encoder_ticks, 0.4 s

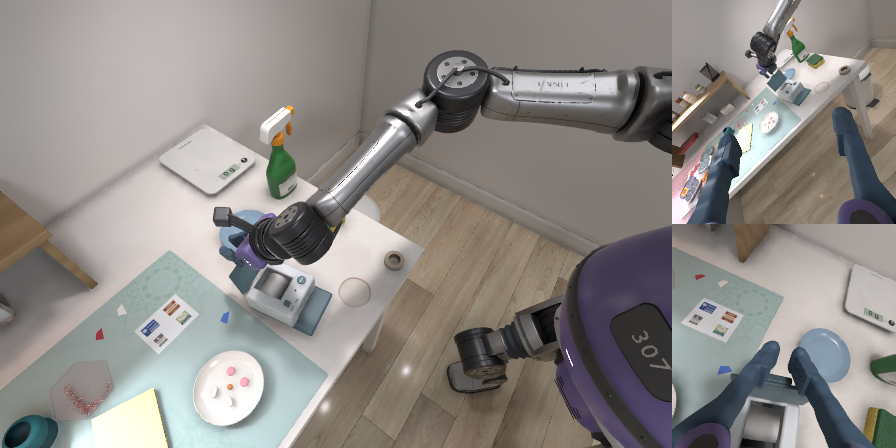R joints 86 25 -106 63 -136 65 90, 740 -303 141, 61 -41 -67, -56 -83 0, 12. L joints 17 39 -6 135 -102 67 -35, 425 142 298, 45 -82 -36, -88 -33 -34, 100. Torso joints 204. Camera 616 71 695, -11 -58 -81, -99 15 2
3026,2338,846,2761,504,2783,3075,12,2244,2488,1981,3579,888,2806,1646,100,204

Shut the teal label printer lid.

3019,2334,845,2750,498,2773,3076,12,2244,2488,1981,3579,889,2806,1646,100,204
